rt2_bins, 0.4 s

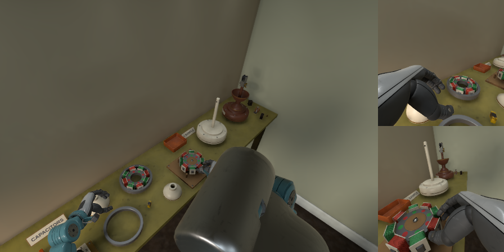R 431 -401 832, 76 -1 -65, 1 -100 2, 38, tips 15 19 124, 21 73 125, 4 73 125. L 562 63 891, -11 -69 -72, -95 29 -13, 40, tips 15 -19 124, 21 -74 125, 4 -74 125. Base. Camera 50 219 1733, 47 -59 -65, -73 -68 8

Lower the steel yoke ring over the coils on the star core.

0 121 136 150 123 132 148 147 128 129 128 128 127 128 128 128 129 119 138 120 144 104 84 148 128 128 128 128 128 128 128 128 128 128 128 128
